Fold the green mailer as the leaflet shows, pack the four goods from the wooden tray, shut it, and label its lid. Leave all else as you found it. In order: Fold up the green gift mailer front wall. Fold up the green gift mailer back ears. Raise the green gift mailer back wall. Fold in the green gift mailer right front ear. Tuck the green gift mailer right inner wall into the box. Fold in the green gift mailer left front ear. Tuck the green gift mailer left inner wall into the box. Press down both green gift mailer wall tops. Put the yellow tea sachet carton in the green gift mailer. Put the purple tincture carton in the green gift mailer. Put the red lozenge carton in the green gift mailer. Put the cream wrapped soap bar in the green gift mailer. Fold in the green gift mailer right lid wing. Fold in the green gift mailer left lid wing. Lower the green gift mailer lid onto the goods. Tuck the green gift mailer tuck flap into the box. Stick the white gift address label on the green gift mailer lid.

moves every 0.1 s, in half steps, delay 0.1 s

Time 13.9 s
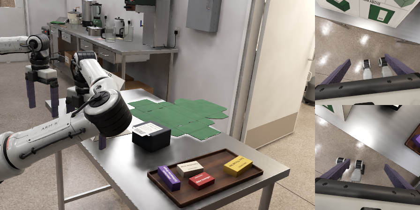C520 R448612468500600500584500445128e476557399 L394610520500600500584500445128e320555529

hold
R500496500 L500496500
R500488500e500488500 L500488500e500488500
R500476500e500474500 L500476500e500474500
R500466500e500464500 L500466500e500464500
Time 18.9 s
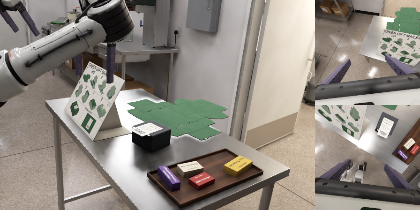C520 R450564493500600501586500448128e475510421 L356543583527583549587500451128e274519529

L499504506 B553502550
R498500502 B559503556
L498500500 B561503558
B559503557
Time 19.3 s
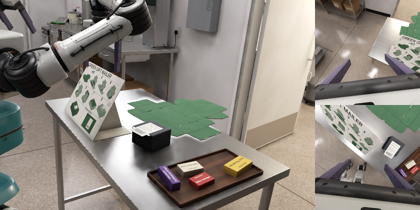C520 R449564524500600500592500460128e484510459 L344543601520583552593500463128e270519536

R498500500 B555503553
B549503547
B539502538
B526501526
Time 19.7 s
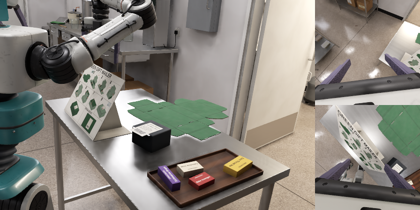C520 R441565565500600500597500477128e487510502 L324543622511583554598500480128e263519543

L502498496 B513500513
R503496492 L504496496 B504500499
B504500486
R502500500 B511500473
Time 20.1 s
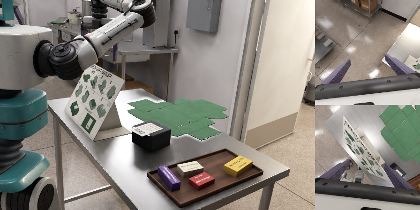C520 R439564572500600500598500481128e487510515 L320543625509583554599500483128e261519545

L504502504 B518499461
R502504504 B523499451
L504500502 B527498442
B530498434
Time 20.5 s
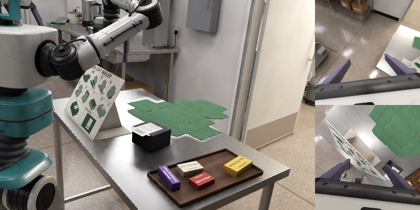C520 R454565569500600500595500468128e492510508 L343543639516583553596500470128e272519564

R502500500 L502500502 B532498429
B533498426
L502500500 B533498426
B531498428
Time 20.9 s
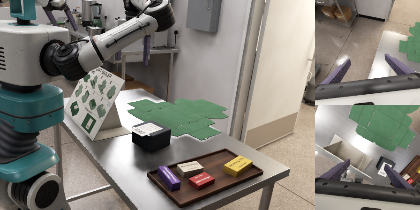C520 R478564562500600500585500448128e502510494 L385543654527583548587500450128e298519596

B529498432
B527498439
B524499447
L498500500 B519499457
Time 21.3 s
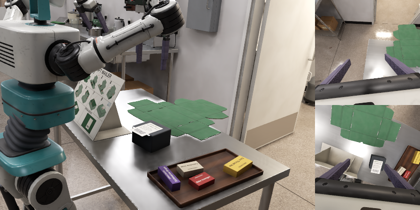C520 R498564551500600500573500432128e507510479 L425543660536584541575500434128e330519622

B513499469
R498498500 L496498498 B508500482
L494498499
R496500502
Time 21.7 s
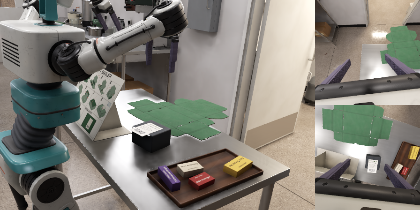C520 R505564546500600500567500426128e509510472 L442543660540583538569500428128e347519631

hold
R500500500
hold
hold
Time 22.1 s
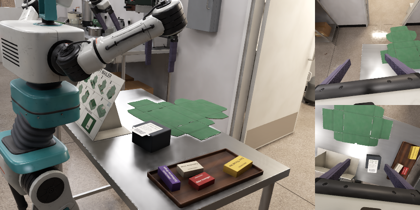C520 R505564546500600500567500426128e509510472 L441543660540583538569500428128e346519631

hold
hold
hold
Le496492496
Le491480489
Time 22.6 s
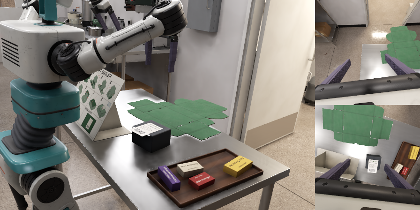C520 R505564546500600500567500426128e509510472 L441543660540583538569500428128e346519631

Le490472485
Le490472485
Le490472485
Le490470483
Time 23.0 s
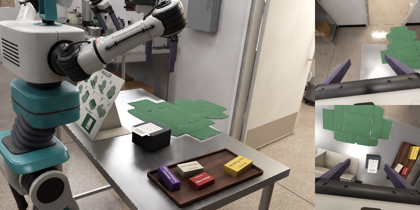C520 R505564546500600500567500426128e509510472 L441543660540583538569500428128e344514629

Le492474483
hold
hold
hold
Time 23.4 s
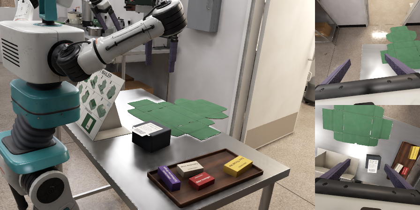C520 R505564546500600500567500426128e509510472 L441543660540583538569500428128e343509626

R501522510502522500460 L534534484498500502500
R502546520502546500460 L569566466496500504500
R505558524502554500460 L584580458495502507500
R503556524502554500500 L584578458494502505500e577492503
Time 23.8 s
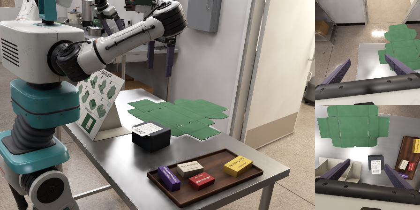C520 R505571549500600501549501413116e509511473 L451553655538585537569500428128e349508626

R501552524504552500460 L580578459494502505500e580494499
R501552524504552500460 L580578459496502504500
R503554524504554500460e500504518 L582578461496502502500
R503554524504554500460e500504520 L582576461494500503500
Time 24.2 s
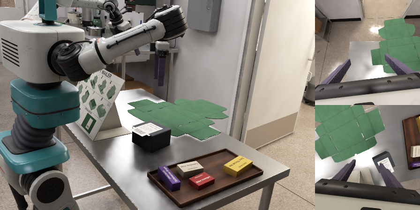C520 R505583554501600503510502401088e510513477 L469570646534588533568501427128e368508626

R503552524504554500500e500508522 L580576461494500505500
R503552524502554500476e501510524 L580576459496502504500
R503552524502552500500e501510526 L580578459496502504500
R503552524504552500500e499510528 L580576461494502505500
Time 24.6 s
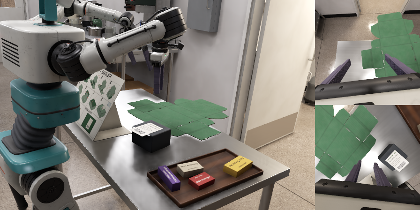C520 R506595560503600503470504405046e510515483 L486587637531590530568501427128e389513623

R503554524504554500500 L580576461494502503500
R502558522504554500500 L580578461496502502500
R502564520504546500500 L574584463496502502500
R502572518502538500500 L565590469496502502500
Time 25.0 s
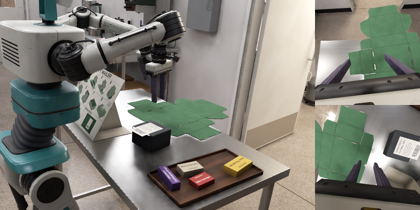C520 R507605564505600504438506422046e510518489 L502603629528592526567500426128e409525615

R501580512502530500500 L546600479
R499582508502520500500e503532524 L527606489500500500500
R500574504502510500500e502530520 L512596499
R500560502e502528516 L504578502
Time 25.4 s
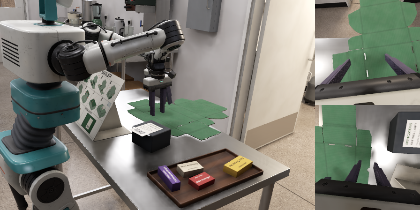C520 R507625567505600504421507439046e511525496 L512627623526594524567500426128e422542606

R500544500e503522508 L500554502
R500528500e501514508 L500534500
R500516500 L500526500
R500510500 L500526502
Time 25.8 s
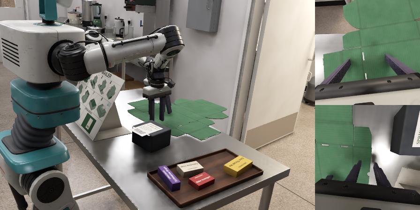C520 R507633567506600504421507439046e511530499 L513638623527593524567500426128e424550604

L498526502
hold
hold
R502502502
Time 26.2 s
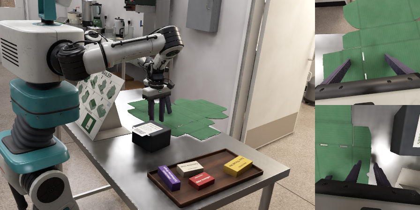C520 R507634567506600504421507439046e511530499 L513638623527593524567500426128e424551604

hold
hold
R504502504
R505504506
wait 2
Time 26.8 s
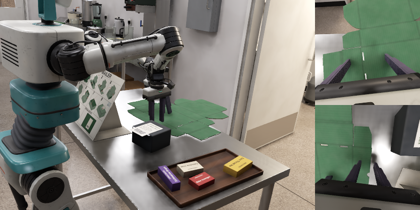C520 R507634567506600504421507439046e511531499 L513638623527593524567500426128e424551604

hold
R504518504 L494534499502498504500
R509532505 L490540497505498507500
R509530505 L485548496505496509500
R509520507e502518502 L483554492508496513500
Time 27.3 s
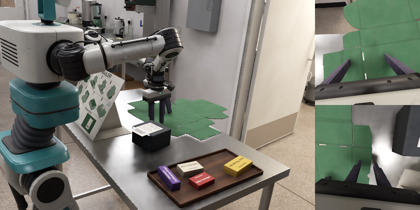C520 R507636567506600504421507439046e511533500 L513638623528593525567500426128e424551604

R509512509e504522500 L481554492
R515508512e504522500
R520508518 L483554494506498515500
R522506518502500498500
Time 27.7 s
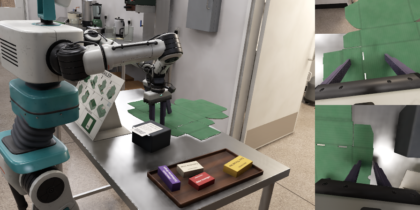C520 R508639568505600504421506439046e512537501 L513638623529592527568500427127e424550604

R518502514
R518500514506500497500
R516496514514500502500
R516496514521498508500
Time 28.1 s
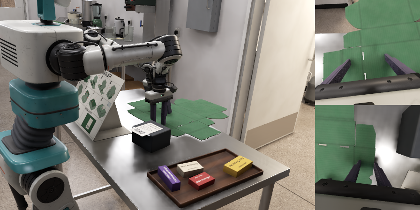C520 R509639569505600504422506438048e512538501 L512638623529592527569500427127e424550604

R512496515517484506500
R510498517506474499500
R508500515493482489500
R512500513486498479500
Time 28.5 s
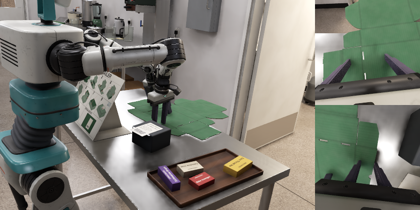C520 R509638570499599512429508430047e514539495 L513638623529592527569500428127e424550604

R515498510488516483500
R517498508499528492500
R515496508516520502500
R513492513531506509500
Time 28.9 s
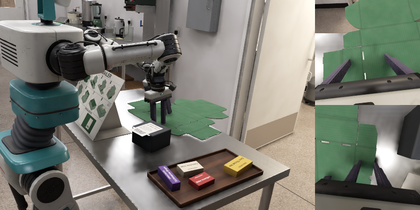C520 R510638570509600503424508436047e511537502 L513638623529592527569500428127e424550604

R513490513537498510500
R514490515537494510500e521500421
R514486515537490510500e517508422
R514482515535486508500
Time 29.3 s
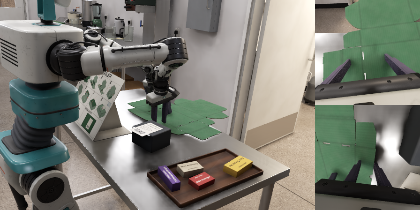C520 R510637570501597526423517439047e516538487 L513638623529592527569500428127e424550604

R514478517529480509500
R514476519519476508500
R521470524509484507500
R529466529501494506500
